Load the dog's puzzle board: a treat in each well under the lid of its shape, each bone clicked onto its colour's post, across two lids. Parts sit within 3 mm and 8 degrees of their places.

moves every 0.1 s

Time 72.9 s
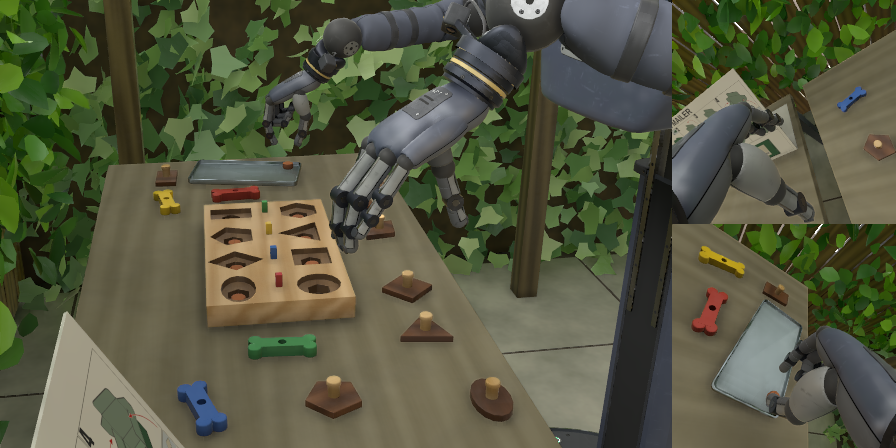C524 R478630649499600499401499511018t516524625i515570626m507544574r490540566l478539560e576575683 L517580434500600500595500532096t515512623i521394624m504394625r487393622l472396602e617548422

R501509517501509499500
R500509508501506499500
R499505503
R500502500
hold
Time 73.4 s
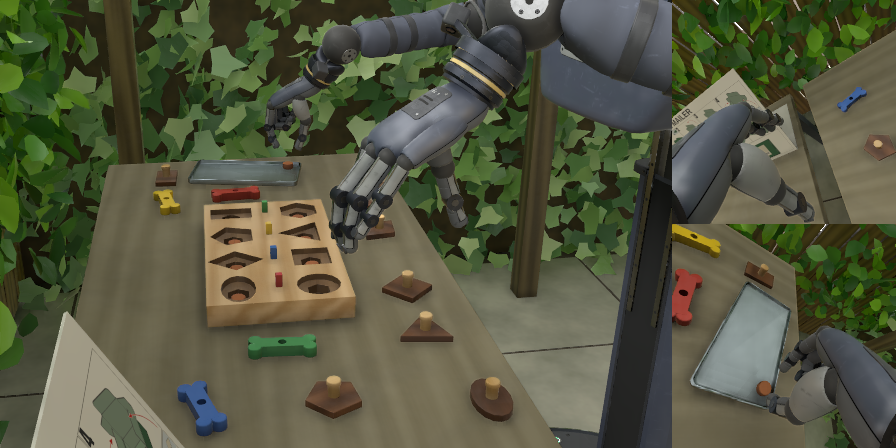C524 R478633654500600500402500520018t516524625i515570626m507544574r490540566l478539560e576577682 L517580434500600500595500532096t515512623i521394624m504394625r487393622l472396602e617548422

hold
R499510500
R499520500
R499519500
R499512500
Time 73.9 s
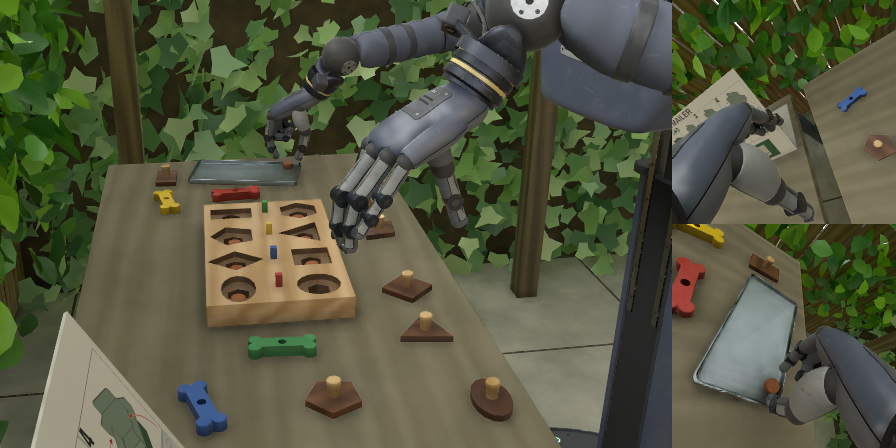C524 R478639654500600500402500520018t516524625i515570626m507544574r490540566l478539560e576579681 L517580434500600500595500532096t515512623i521394624m504394625r487393622l472396602e617548422

R498506501
R495502501
R494500501
R494500501
R494500501
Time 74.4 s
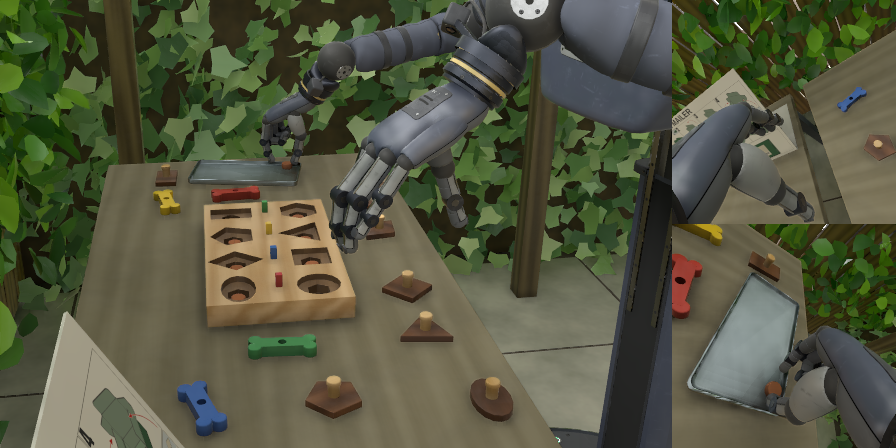C524 R476641655500600500402500520018t516524625i515570626m507544574r490540566l478539560e573579681 L517580434500600500595500532096t515512623i521394624m504394625r487393622l472396602e617548422

R495499501
R500499501
R504499500
hold
R502500499
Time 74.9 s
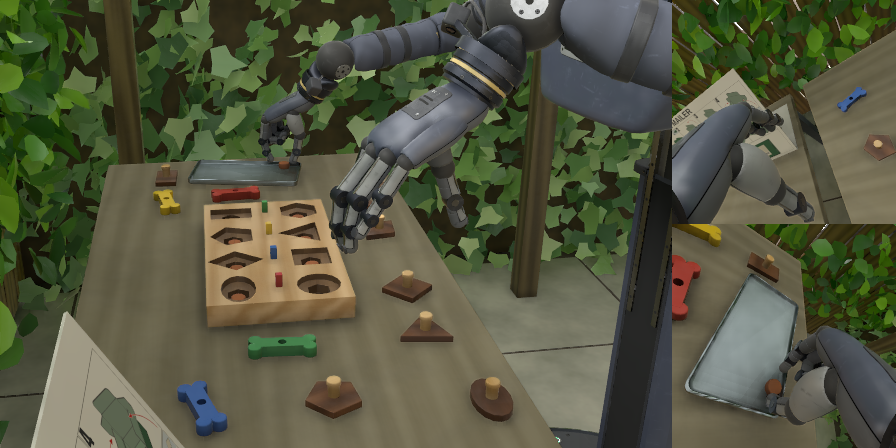C524 R475640655500600500402500520018t516524625i515570626m507544574r490540566l478539560e573579681 L517580434500600500595500532096t515512623i521394624m504394625r487393622l472396602e617548422

hold
R500500500
hold
R501502500
R501505500t500505500i500495500
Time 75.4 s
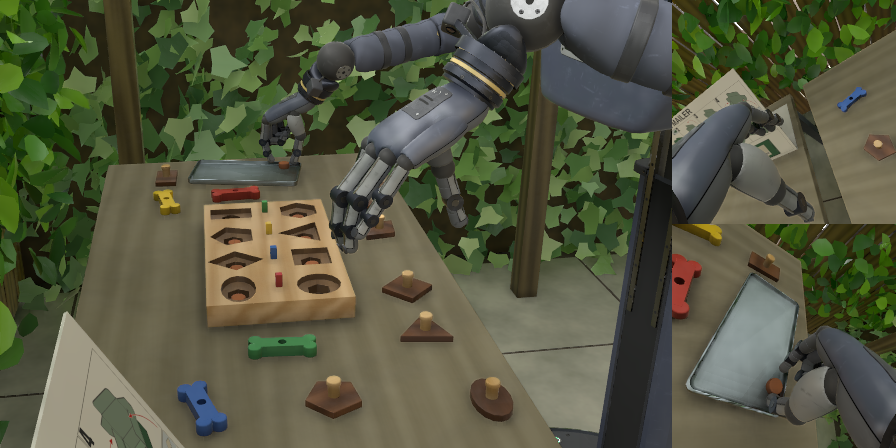C524 R476641655500600500402500520018t516524625i515570626m507544574r490540566l478539560e573579681 L517580434500600500595500532096t515512623i521394624m504394625r487393622l472396602e617548422

R501505500i500494500
R500504500t499505500i500494500
Rt499505500i500494500
Rt500505500i501494500
Rt500501499i500498499
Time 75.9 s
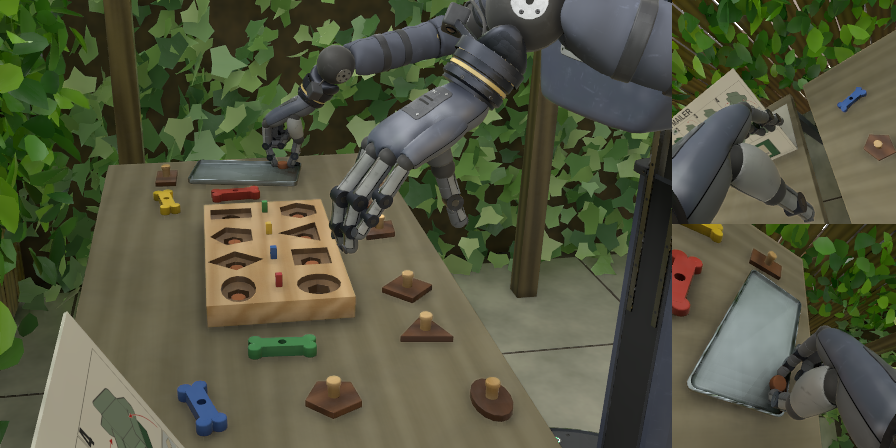C524 R476642655500600500402500520008t515530625i515563626m507544574r490540566l478539560e573580681 L517580434500600500595500532096t515512623i521394624m504394625r487393622l472396602e617548422

Rt501505498i501494498r500500499l501500499
R500499499t501510497i501490497m500500497r500500497l501500497
R501491498t502513497i502489497
R501483495t501512497m500500497r500500497e499491504
R503479483500498500500t501512497i502489497m500500497r500500497l501501497
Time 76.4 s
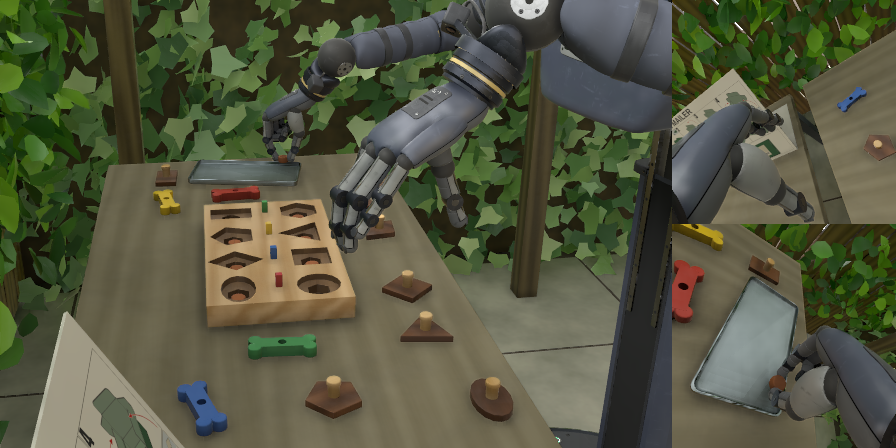C524 R476638653500600500402500520006t515531624i516561626m507544571r490540563l479539557e573578681 L517580434500600500595500532096t515512623i521394624m504394625r487393622l472396602e617548422

R504478469500497500500i502488496m500500497
R506483457500496500500m500500497r500500497
R508488450500496500500m500500497r500500497l500500498
R508493447500496499500e476502495
R508496446499496499500m500500497r500501497l500500498e472504492
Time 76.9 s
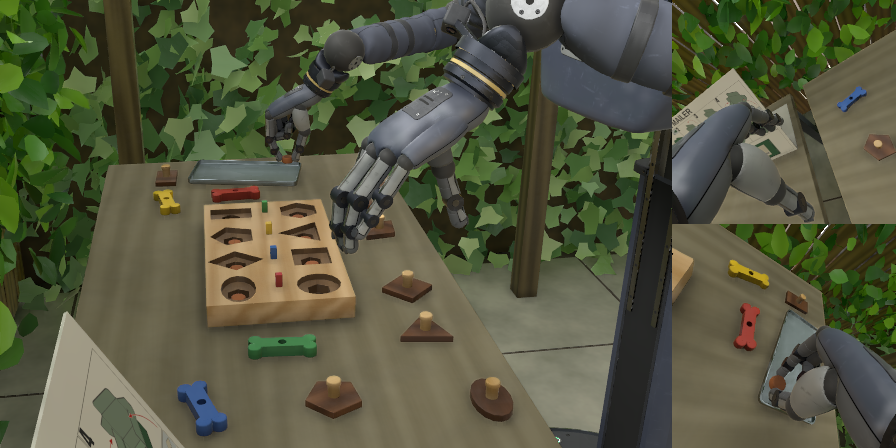C524 R479631631500600501401500513006t515531624i516561625m507544567r490540559l479540553e566578680 L517580434500600500595500532096t515512623i521394624m504394625r487393622l472396602e617548422

R508499447499496500500
R508500446500496500500t502512497m500500497l500501499
R509500446500496500500
R509500446499496500500m500501498r499501499l500501499
R508500446499496500500
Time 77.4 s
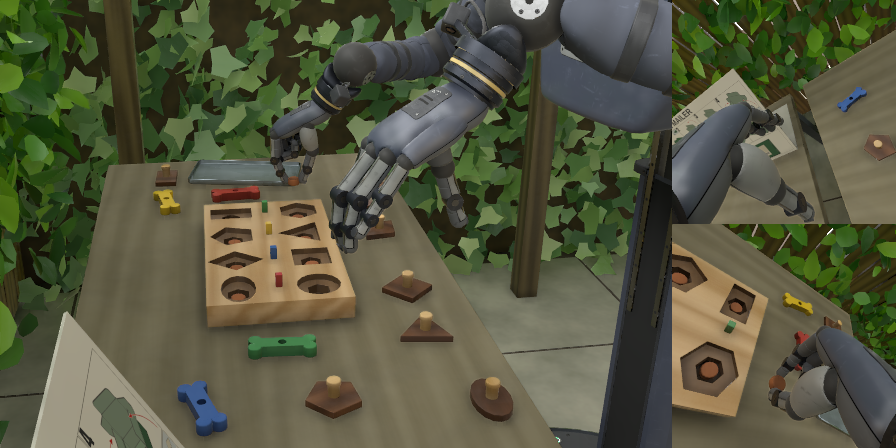C524 R484631599500600500400500506007t515531625i516561625m507545563r490541557l478541551e553591668 L517580434500600500595500532096t515512623i521394624m504394625r487393622l472396602e617548422

R508499445499496500500
R509500446500496500500i501489496r500502499l500501500
R509500446500496500500
R508500446500496500500
R508500446499496500500
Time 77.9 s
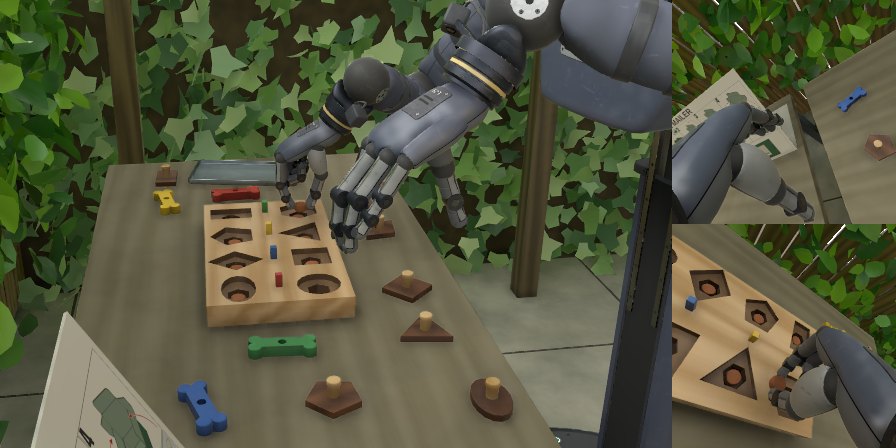C524 R488631569500600500400500498007t515531625i516561625m507545563r490543556l478542551e543607643 L517580434500600500595500532096t515512623i521394624m504394625r487393622l472396602e617548422

R509500446499496500500e486512453
R509500447500496500500
R508500447500496500500
R508500447500496500500
R508500446500496500500
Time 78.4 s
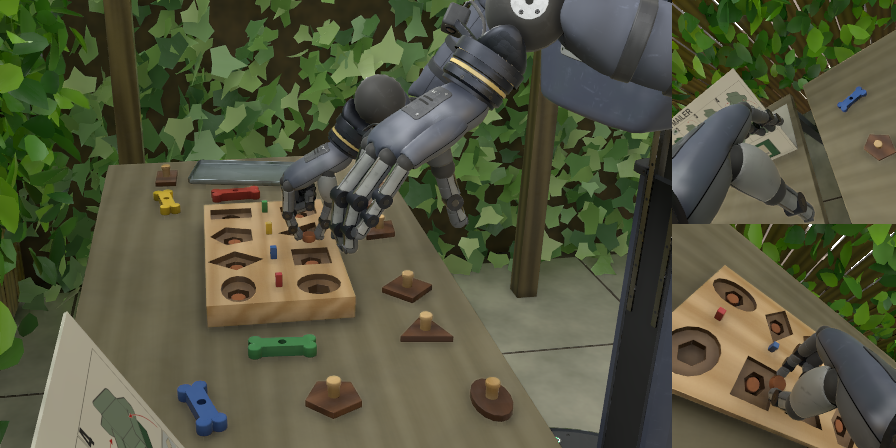C524 R492631540500600500400500491007t515531625i516561625m507545563r490543556l478542551e537612617 L517580434500600500595500532096t515512623i521394624m504394625r487393622l472396602e617548422

R509500447500496500500
R508501452499497500500e496497460
R507503458499497500500
R505509470
R503514481500499500500
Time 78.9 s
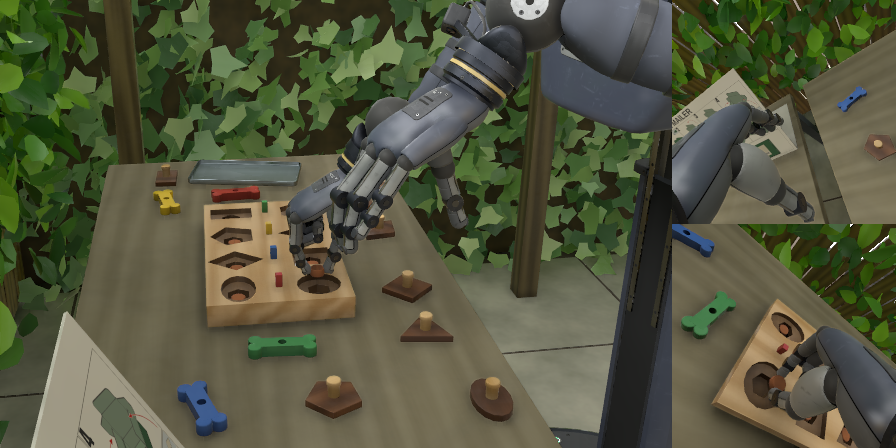C524 R495633517500600500401500486007t515531625i516561625m507545563r490543556l478542551e536611597 L517580434500600500595500532096t515512623i521394624m504394625r487393622l472396602e617548422

R502514491
R500511498
R500506501
hold
hold
Rt501509498i501492498
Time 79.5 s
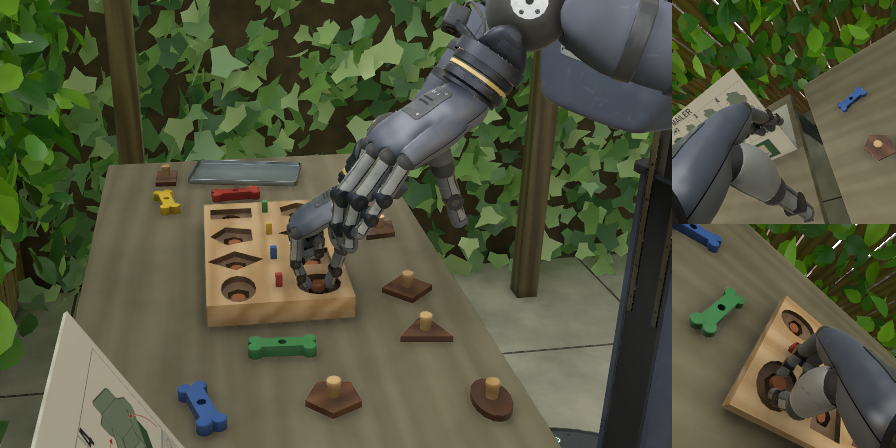C524 R496637516500600500401500486007t515531625i516561625m507545563r490543556l478542551e537612596 L517580434500600500595500532096t515512623i521394624m504394625r487393622l472396602e617548422

Rt500503499i500497499
Rt500499500i500501500
Rt500498500i500502500
R500500500t500497500i500503500
Rt500497500i500503500
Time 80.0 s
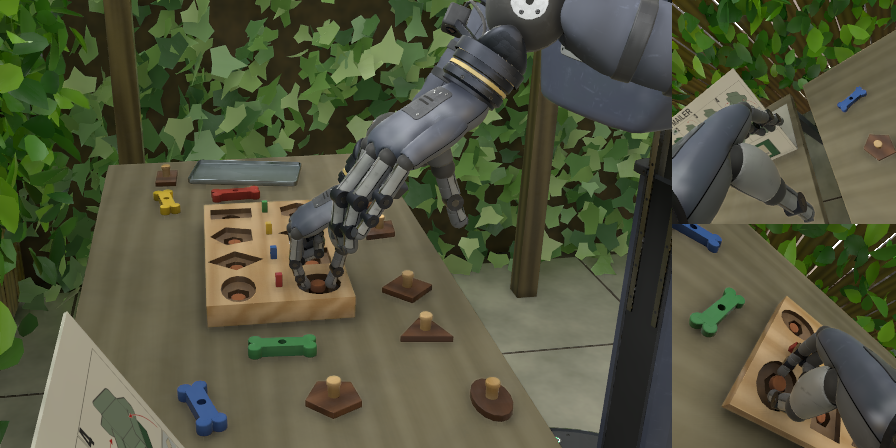C524 R496637516500600500401500486011t515529625i515563625m507545563r490543556l478542551e537612596 L517580434500600500595500532096t515512623i521394624m504394625r487393622l472396602e617548422

Rt500497500m500500501r500499501l500500501
Rt500499500i500502500m500499505r500498504l501498503
Rm500499506r500499503l501497504
Rm500500505r500498506l500499504
Rm500500502r500499504l500499502
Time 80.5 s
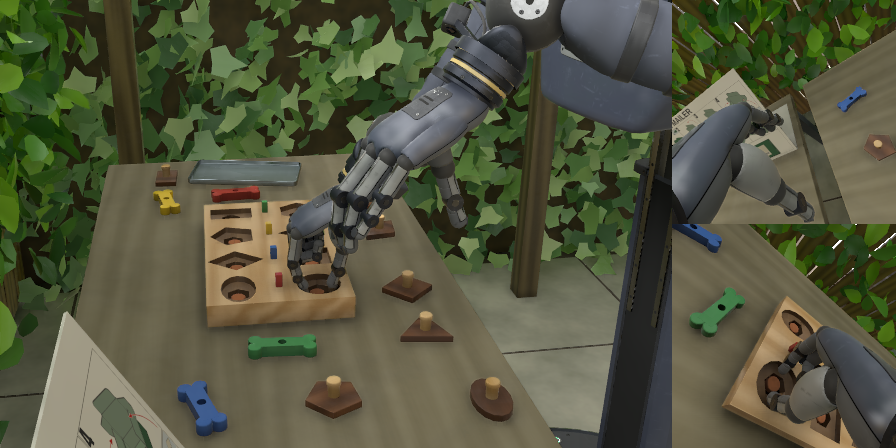C524 R496637516500600500401500486014t515527625i515567625m507544568r490541560l478540555e537612596 L517580434500600500595500532096t515512623i521394624m504394625r487393622l472396602e617548422

Rm499500502l500500502
Rm499500502r500500502
R500499500499500501500r500500502l500500503
R498497500498500507500m500500502r500500502l501500502
R496495500498500514500t500497500i500504500m500500502r500500502
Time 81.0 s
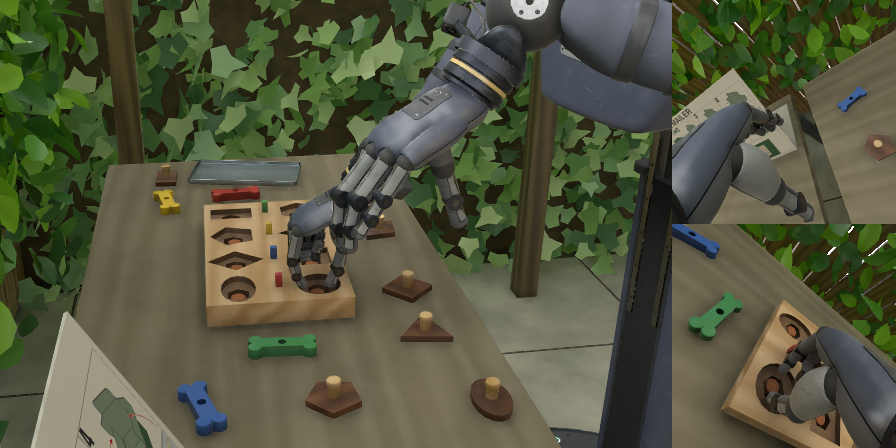C524 R495636516493600499401493486014t515527625i516566625m506544571r490540565l478539558e537612597 L517580434500600500595500532096t515512623i521394624m504394625r487393622l472396602e617548422

R495496499498500517500m500500502l501500501
R495497499497500518500i499505500m500500502r500500501
R495500499497500518500i499502500m500500502
R496502499497500516500i499500500e501501508
R498504499498500510500i500499500m500500501
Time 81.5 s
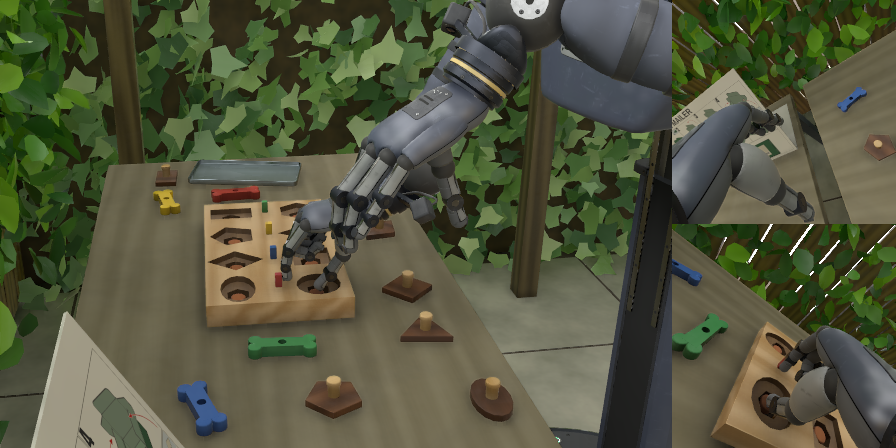C524 R491635515464593495408464487019t515524625i515571625m506544573r490540566l479539559e539613601 L517580434500600500595500532096t515512623i521394624m504394625r487393622l472396602e617548422

R499504500
R501504501
R502503502t500498500
R503503502t500497500
R503502502501500499500t500495500
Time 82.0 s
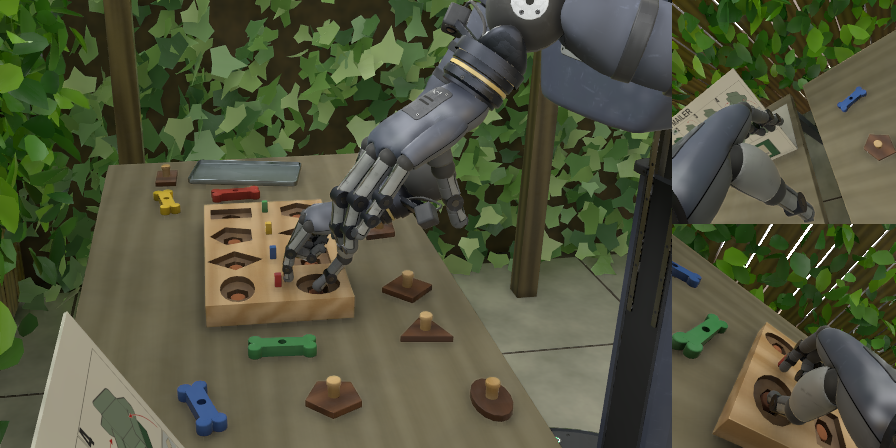C524 R492636515461592494409461487015t516527624i515570625m506544574r490540566l479539559e539614602 L517580434500600500595500532096t515512623i521394624m504394625r487393622l472396602e617548422

R501499502501500495500t499494501
R500497501502500490500t499494501
R505493500503500486500t499495501
R510491500503499485500t500499500
R508493500501499490500t500502500
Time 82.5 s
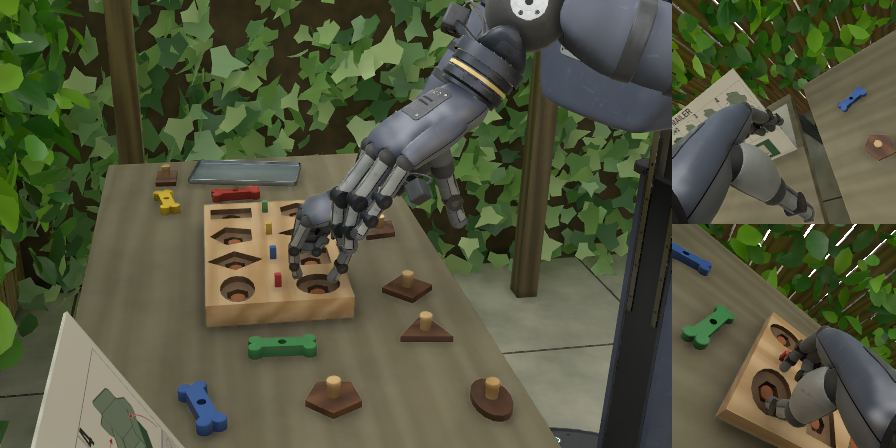C524 R495634516481598497403480485021t515521625i515570625m506544574r490540566l479539559e538613599 L517580434500600500595500532096t515512623i521394624m504394625r487393622l472396602e617548422

R503497501500500496500
hold
R500500500
R500499500
R500494500501500498500
R499487500501500495500t500502500i500499500
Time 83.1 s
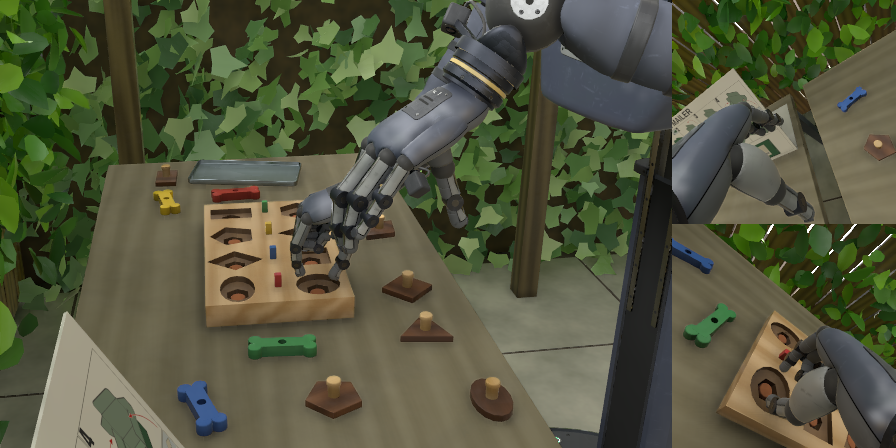C524 R496632516483599497403483485019t515523625i515570625m506544574r490540566l479539559e538613598 L517580434500600500595500532096t515512623i521394624m504394625r487393622l472396602e617548422

R499483500501500491500t500501500
R498482500502500489500e489491487
R498486500502500491500e490491489
R499490499501500494500
R500495500
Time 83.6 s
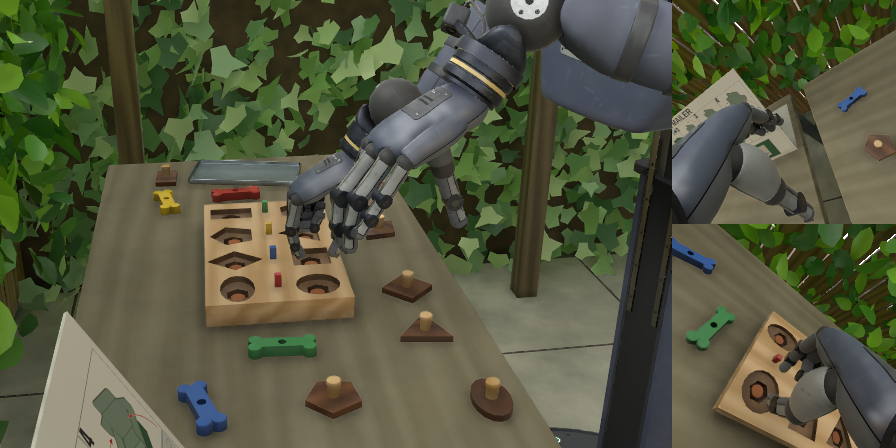C524 R496625516499600500401499485018t515524625i515570625m506544574r490540566l479539559e534609593 L517580434500600500595500532096t515512623i521394624m504394625r487393622l472396602e617548422

R500498500500500499500
hold
hold
Rt500499500i500502500m500500501
Rt500492501i501511502m499501512
Rt500479502i503522502m499512533
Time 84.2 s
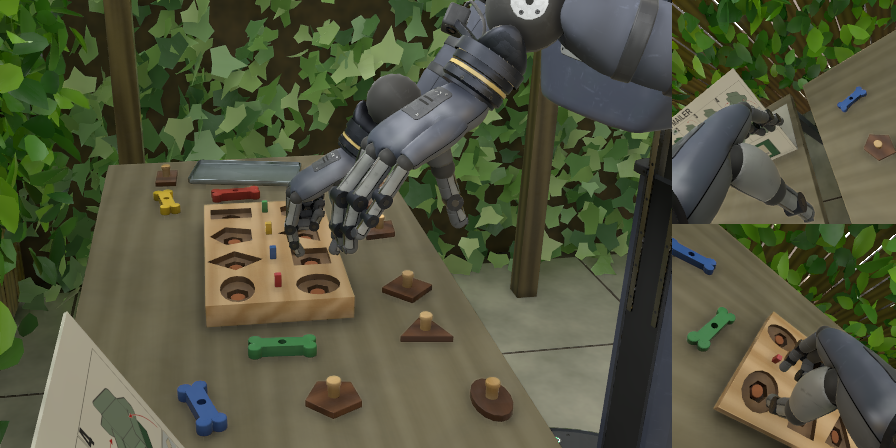C524 R496624516500600500401500485021t515522625i515573626m506543577r490540566l479539559e534609593 L517580434500600500595500532096t515512623i521394624m504394625r487393622l472396602e617548422

Rt500469499i505526500m498541547
Rt500472497i505523497m500555539
Ri506515497m501550518
Rm502529503
hold
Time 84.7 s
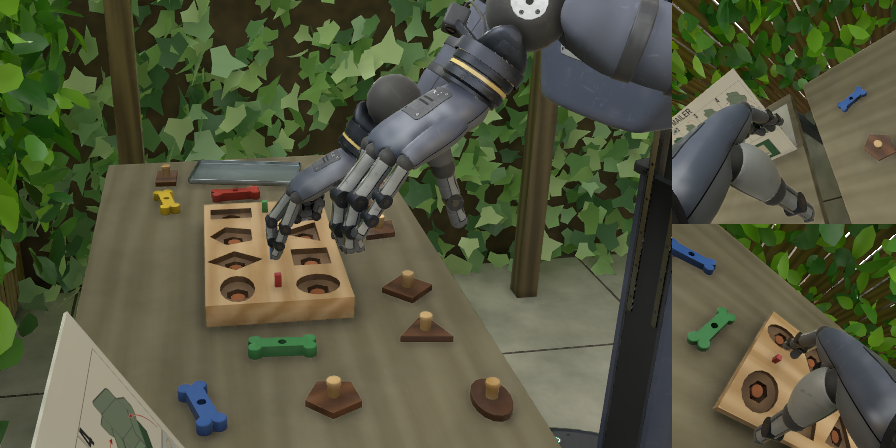C524 R496624516500600500401500485096t515489623i523604625m505599626r490540566l479539559e534609593 L517580434500600500595500532096t515512623i521394624m504394625r487393622l472396602e617548422

hold
R506500503500496500500t500513501i500492501m500491499
R512500505500492500500t500516501i500488501m500488499
R519500507500488501500t500515501i500487501m500489500
R525500509500484501500t500512500i500489500m500488500
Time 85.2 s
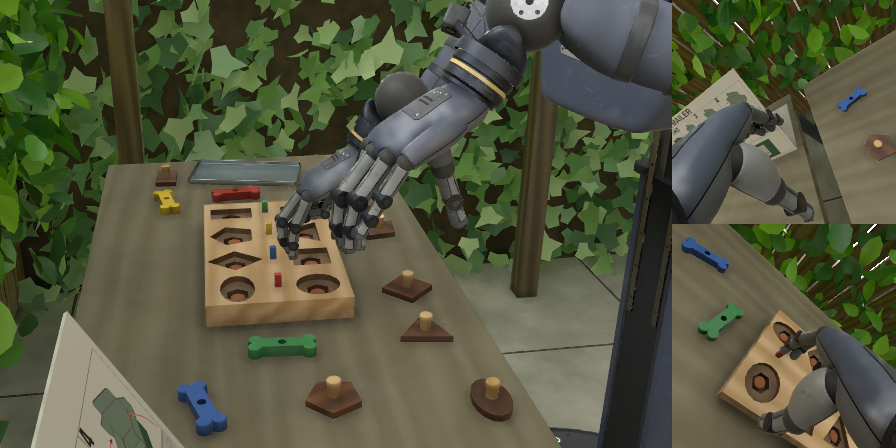C524 R500624518499600500403499475077t515503624i524594626m506595625r490540566l479539559e535610597 L517580434500600500595500532096t515512623i521394624m504394625r487393622l472396602e617548422

R531501511500482501500t500513500i500489500m500488500
R534502512500482501500t500513500i500490500m500488500
R536504513500483501500t500512500i500490500m500488500e505504526
R534505512500483501500t500510500i500489500m500488500
R530506511500483501500t500508500i500488500m500488500
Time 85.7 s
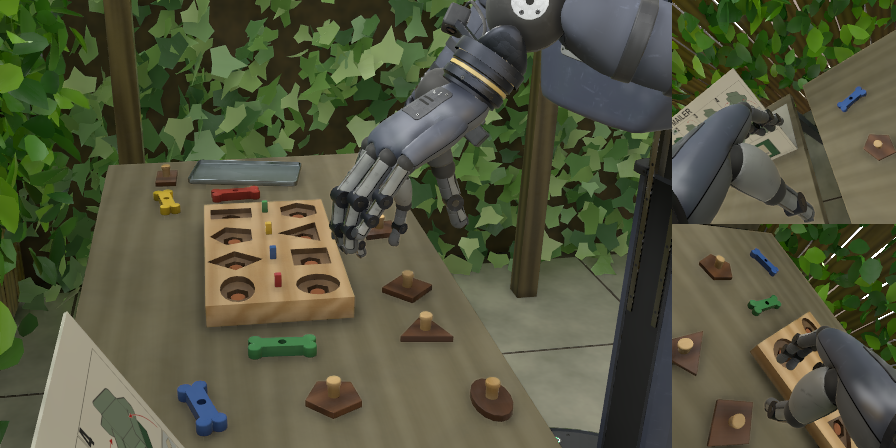C524 R518626524497600499417497444042t515520625i524578626m506577625r490540566l479539559e538613611 L517580434500600500595500532096t515512623i521394624m504394625r487393622l472396602e617548422

R525507509500482501500t500504499i500496499m500497499
R520508507500482501500t502522493i499488497m499489496r500500498l500500498
R514509505500484501500t500504499i500496499m500497499r500499500l500500501
R508509503500487500500t502521493i499487497m500488497r500500498l500500499
R504507501500491500500t499489503i500503501m501502502r500500501l500500501
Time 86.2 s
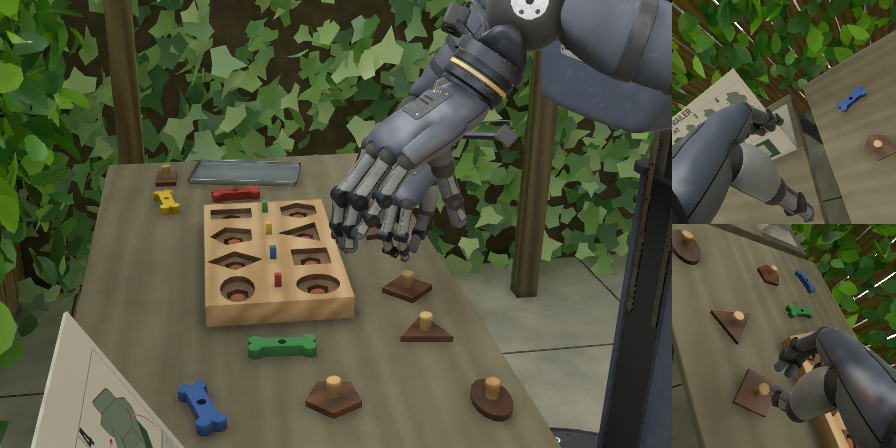C524 R528630527495600498438495422015t516536621i523565624m506565623r490540565l479539559e539612622 L517580434500600500595500532096t515512623i521394624m504394625r487393622l472396602e617548422

R501504500m500503502
R500501500500499500500
hold
hold
hold
hold
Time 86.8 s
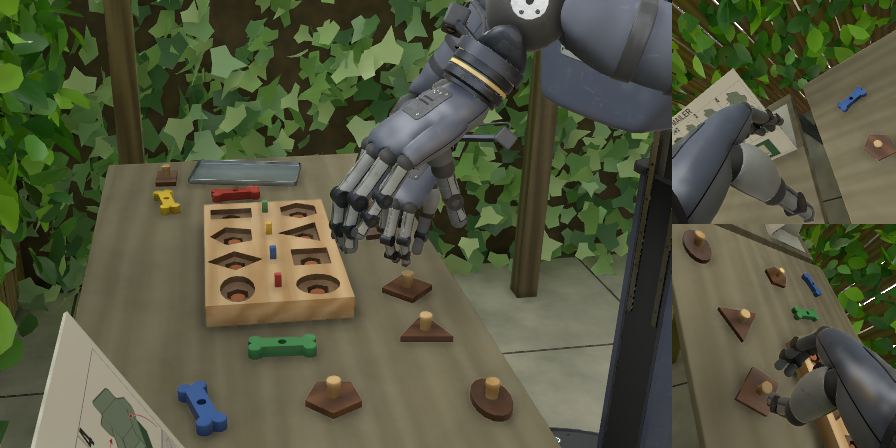C524 R528631527495600498441495420028t515525624i523568625m506568625r490540566l478539559e538612624 L517580434500600500595500532096t515512623i521394624m504394625r487393622l472396602e617548422

R500509500
R500518500t500503500i500498500m500497500
R500520500i500500501m500499500
R500516500t501507499i500498500m500497499r500500498l500500498
R500512500t500504500i500496500m500496500r500500501l501500500
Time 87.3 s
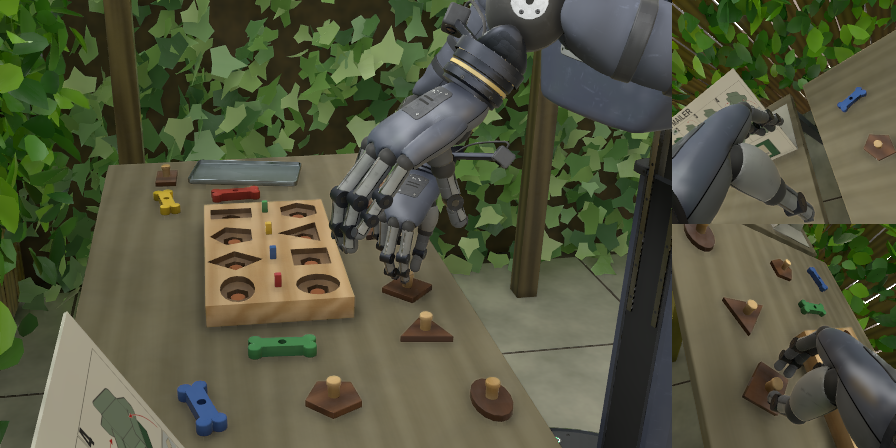C524 R528639527495600498440495420024t515528624i523568625m506566625r490540565l478539559e541613626 L517580434500600500595500532096t515512623i521394624m504394625r487393622l472396602e617548422

R500508500i500495500r500500501
Rt499502501m500496501l500500501
Rt500502500i500496500m500496500
Rt500503500i500495500m500495500
Rt500504500i500495500m500495500
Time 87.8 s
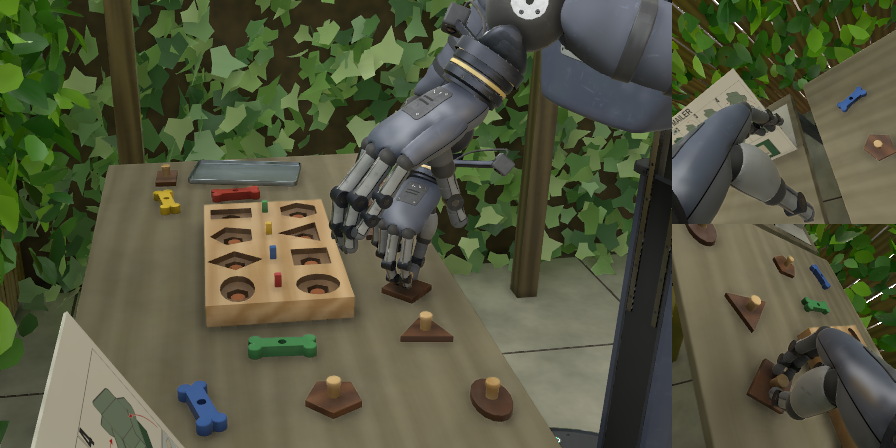C524 R528641527495600498441495420014t515532624i523562625m506560625r490540566l478539559e542613626 L517580434500600500595500532096t515512623i521394624m504394625r487393622l472396602e617548422

Ri500495500m500495500
Rt500499500i500495500m500495500
R500499500t500503499i500498499m500499499
R500492500500501500500t501509497i499498498m500498498r500500498l501500498
R499483501500503500500t501514496i499497498m500497498r500500497e494497495
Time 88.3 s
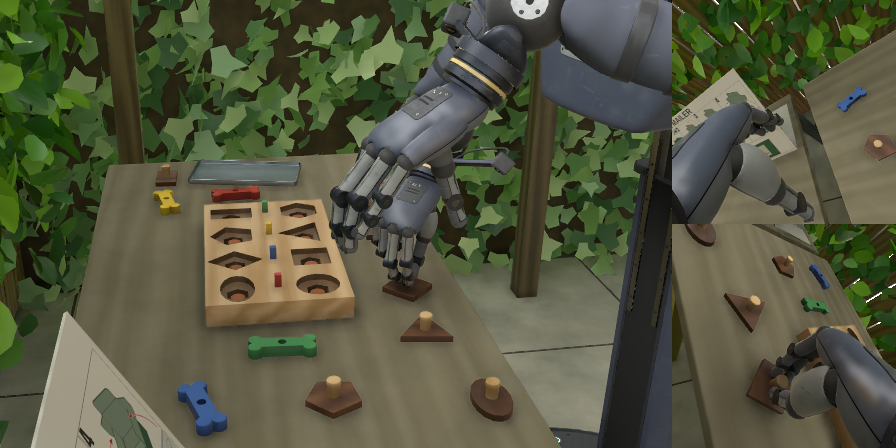C524 R528639527495600498440495420009t515533624i524557625m506556625r490540566l478539559e541613626 L517580434500600500595500532096t515512623i521394624m504394625r487393622l472396602e617548422

R493475502500508500500m500496498l501500497
R485471504500513500500t501510497i499494498r500500497
R474473508500517500500m499495497r500500497l501500498
R464478511500518500500r500500497l500500498
R458486513500519500500m500495498r500500497l500500498
